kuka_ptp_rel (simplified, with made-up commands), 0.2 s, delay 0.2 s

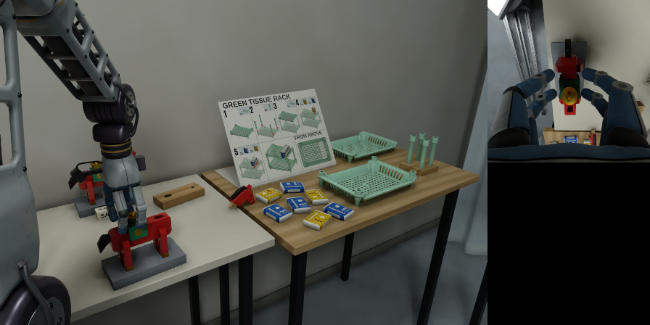R joints -9 6 130 0 44 -40, 681 56 136, 0 0 -100, 66 75 0, 41, tips 19 -29 146, 18 28 146, -18 29 146, -18 -29 146. Torso joints 311. Camera 62 -359 554, 90 23 -38, 24 -97 0

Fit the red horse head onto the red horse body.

PTP_REL {A1 0.03, A2 -1.31, A3 -1.21, A4 0.00, A5 2.52, A6 -0.04}
GRIP(41.0)
